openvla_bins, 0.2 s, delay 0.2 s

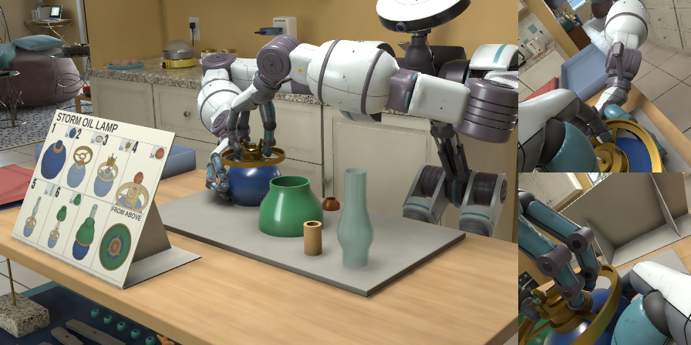R -27 23 1722, 60 59 -54, -76 22 -61, 119, tips 20 -20 149, 31 134 152, 6 124 155. L -13 -60 1689, 3 96 28, 70 17 -69, 53, tips 30 -23 153, 34 -93 155, 8 -98 155. Camera 1418, -4 -96 -28

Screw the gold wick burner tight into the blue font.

128 128 128 128 128 128 244 129 128 128 128 128 128 128 128 128 128 128 128 128 128 128 139 130 126 128 128 130 128 128 130 128
